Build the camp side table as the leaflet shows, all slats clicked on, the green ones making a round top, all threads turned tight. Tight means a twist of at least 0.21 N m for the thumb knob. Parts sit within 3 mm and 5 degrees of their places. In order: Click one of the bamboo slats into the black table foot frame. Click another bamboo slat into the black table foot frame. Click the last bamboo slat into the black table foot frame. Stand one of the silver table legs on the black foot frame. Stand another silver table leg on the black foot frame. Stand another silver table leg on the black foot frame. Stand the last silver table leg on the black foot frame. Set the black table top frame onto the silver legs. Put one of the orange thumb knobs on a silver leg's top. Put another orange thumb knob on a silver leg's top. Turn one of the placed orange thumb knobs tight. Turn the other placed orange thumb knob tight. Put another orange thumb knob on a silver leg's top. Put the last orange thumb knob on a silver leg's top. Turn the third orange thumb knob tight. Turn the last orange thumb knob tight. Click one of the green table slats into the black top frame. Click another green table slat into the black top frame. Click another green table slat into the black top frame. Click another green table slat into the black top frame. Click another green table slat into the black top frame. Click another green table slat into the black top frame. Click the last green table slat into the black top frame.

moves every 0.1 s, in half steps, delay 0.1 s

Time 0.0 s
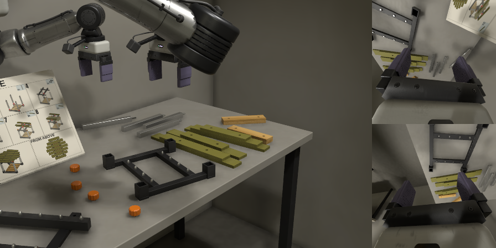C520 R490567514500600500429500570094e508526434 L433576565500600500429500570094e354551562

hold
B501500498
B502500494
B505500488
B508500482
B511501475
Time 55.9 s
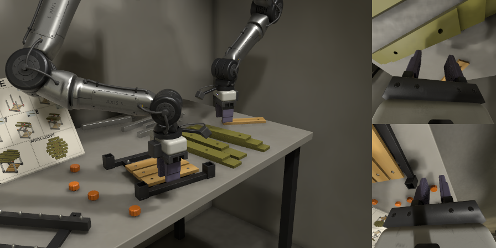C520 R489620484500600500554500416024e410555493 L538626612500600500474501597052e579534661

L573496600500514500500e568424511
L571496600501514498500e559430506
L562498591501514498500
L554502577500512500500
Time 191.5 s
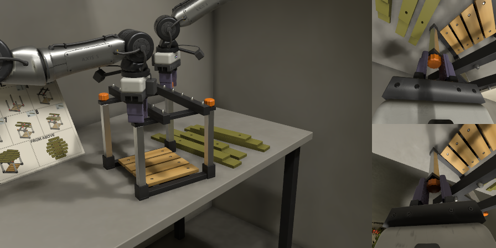C520 R471586497500600500526500597027e399540457 L487586573500600499457500410027e554493581

R500498500500620500500 L502500501503622500500
R500498500500620500500e472506585 L502500501503622500500e512514469
R499498502500618500500 L502500501501622498500
R499498502500616500500 L502500501501620498500
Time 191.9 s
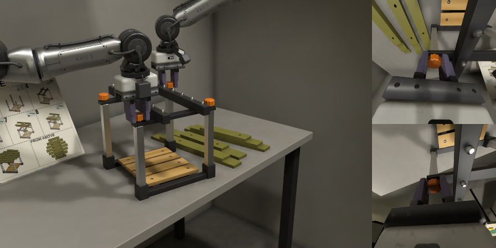C520 R470586497500600500590500544027e392542474 L487586573500600500403500474027e556495576

R499498502500618500500e487488592 L502500501501622498500
R500498503502620501500 L503500500501622498500
R500498503502620501500e501480591 L503500500501622498500e509518458
R500498503499618502500 L503500500501622498500
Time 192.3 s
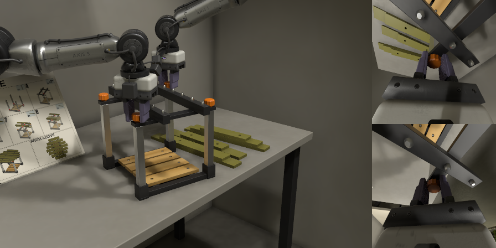C520 R470586497500600500593500463027e388540493 L487586573500600500417500556027e558498569

R500498503499616502500e507478568 L501500498500622500500
R500498503500590500500e507486536 L501500498500592500500
R502498501502544501500 L501500498501546498500
hold
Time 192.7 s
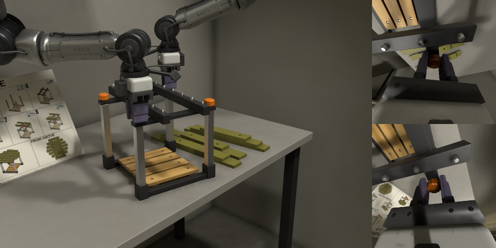C520 R470586497500600500540500409027e389536507 L488586573500600500482500598027e559502560

R502498501500500500500
L500500500500500500500
R500498500500500500510 L500500500500500500510
R500498500500500500508 L500500500500500500508
hold
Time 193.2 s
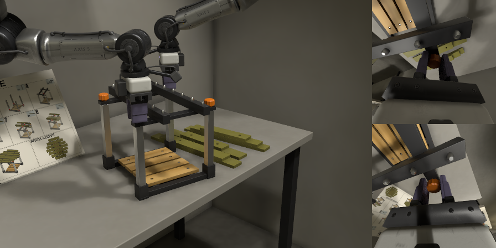C520 R470586497500600500536500407027e389536507 L488586573500600500487500599027e559502560

hold
hold
hold
hold
R502500501500470500500 L500498500500470500500
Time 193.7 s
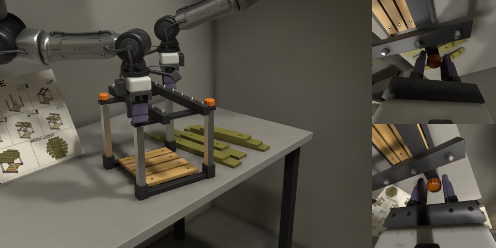C520 R470586497500600500536500407035e389536507 L488586573501600500487500599035e559502560

R502500501500426500500e496522442 L499498502500424500500
R500500497500392500500 L500500503500390500500
R500500497500382500500e500524405 L499500502500380500500
R500500500502380501500 L500500500498378499500
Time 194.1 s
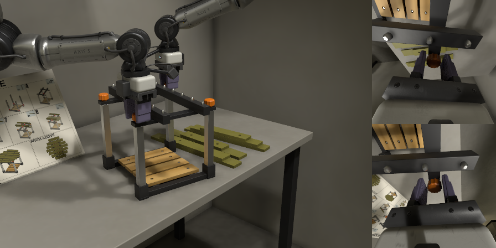C520 R470586497500600500564500423035e389539498 L488586573501600500455500589035e559500565

R501502498502382501500e512514404 L500500500498378499500
R500502497503382500500 L499500502497378500500
R501500498501382498500 L497500500497378500500
R502498501501382498500e528496409 L497500500500378500500e491490524
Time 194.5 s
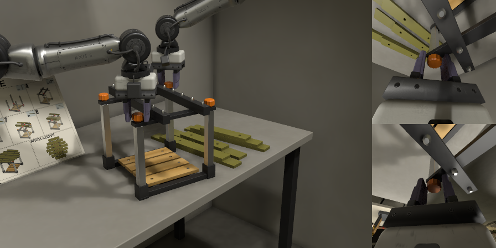C520 R470586497500600500600500507035e391542478 L488586573501600500401501513035e557496573

R502500501500382500500 L500500500500378500500
R500500497500382500500 L500500497498380499500
R500500500502380501500e541484418 L498500499498378499500
R499500502502380501500 L498500499499378502500
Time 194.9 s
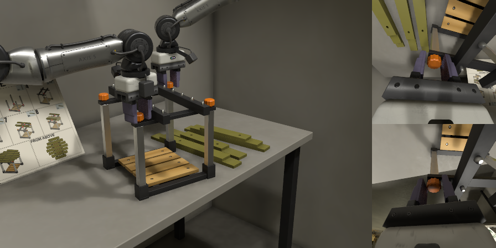C520 R471586497500600500561500579035e397541461 L487586573501600500425501434035e555494579

R503500500500382500500 L501500498499378502500
R502498501500382500500 L501498498500378500500
R502500501500382500500e557464433 L500498500500378500500e490492518
R501500498500382500500 L500500497498378499500
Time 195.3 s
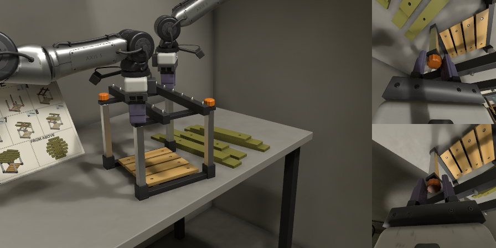C520 R470586497500600500482500598035e406536446 L487586573500600500502500400035e552491584

R501500498502382501500 L501500498498378499500
R500498503502382501500 L500500500500380500500
R500498503502382501500 L502500501500380500500
R500498500501382498500 L503500500500378500500
